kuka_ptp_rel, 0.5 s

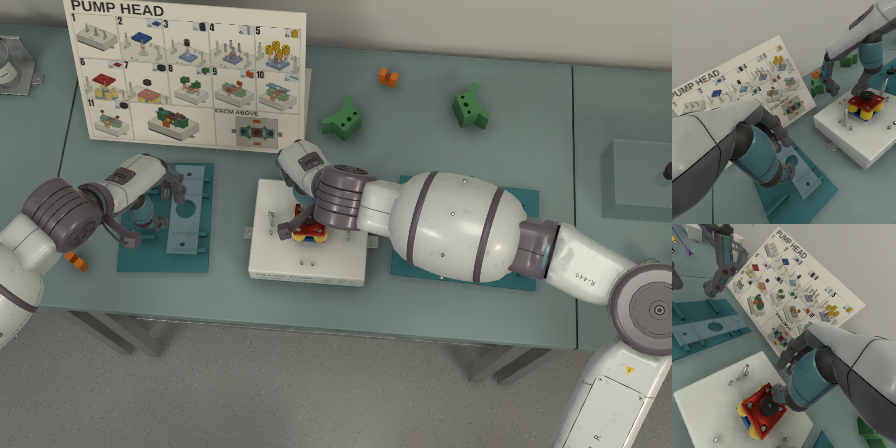R joints 150 25 -106 105 79 -56 58, 741 108 133, -1 0 -100, 87 49 0, 29, tips 26 37 152, 34 86 155, 9 86 155. L joints -13 104 59 116 96 -56 29, 683 338 155, -5 -20 -98, -97 24 0, 28, tips 22 -34 153, 34 -82 154, 9 -83 155. Torso joints 292. Base. Camera 250 21 1437, 32 2 -95, 8 -100 1

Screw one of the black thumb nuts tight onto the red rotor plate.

R: PTP_REL {A1 0.98, A2 1.39, A3 -0.06, A4 4.71, A5 -1.43, A6 -0.91, A7 3.58}
R: GRIP(38.8)
R: SET_thumb({thumb_x -2.0, thumb_y -6.7, thumb_z 0.7})
L: PTP_REL {A1 -0.10, A2 -0.09, A3 -0.06, A4 -0.10, A5 0.06, A6 0.11, A7 -0.21}
L: GRIP(28.3)
SET_base({forward 0.3, left -0.2, turn_left -0.06})
